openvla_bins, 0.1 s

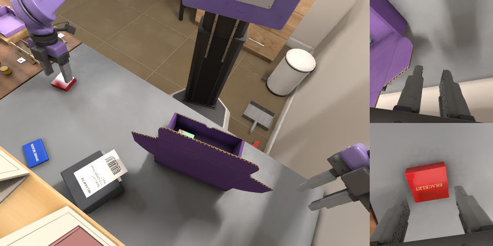R -434 -167 672, -19 63 75, 93 36 -7, 65. L 249 143 386, -51 58 64, 42 81 -41, 26. Base. Camera 618, 12 -46 -88

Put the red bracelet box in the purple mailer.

127 129 132 131 128 127 238 128 128 128 128 128 128 70 128 128 128
